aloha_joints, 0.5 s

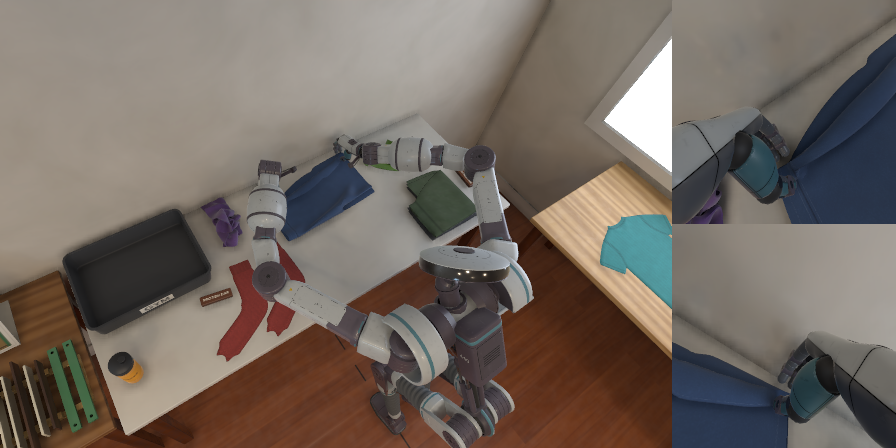R joints -42 143 63 82 42 -39 78, 1025 -204 37, 34 0 -94, 94 0 34, 22, tips 21 36 153, 30 79 154, 6 79 155. L joints 120 32 -76 66 72 -85 33, 934 208 38, -38 1 -93, -93 0 38, 35, tips 22 -30 153, 30 -85 154, 6 -86 154. Torso joints 271. Base. Camera -38 685 1546, 41 -36 -84, -56 -83 8
[2.096, 0.560, -1.330, 1.156, 1.262, -1.482, 0.570, 0.30, 0.022, -0.030, 0.153, 0.030, -0.085, 0.154, 0.006, -0.086, 0.154, -0.741, 2.495, 1.104, 1.427, 0.736, -0.685, 1.366, 0.19, 0.021, 0.036, 0.153, 0.030, 0.079, 0.154, 0.006, 0.079, 0.155, 0.271, 0.000, 0.000, 0.000]

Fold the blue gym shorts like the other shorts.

[2.089, 0.586, -1.324, 1.213, 1.189, -1.396, 0.606, 0.29, 0.022, -0.031, 0.153, 0.030, -0.086, 0.154, 0.006, -0.086, 0.154, -0.769, 2.476, 1.134, 1.455, 0.576, -0.699, 1.465, 0.19, 0.021, 0.036, 0.153, 0.030, 0.079, 0.154, 0.006, 0.079, 0.154, 0.271, 0.000, 0.000, 0.000]
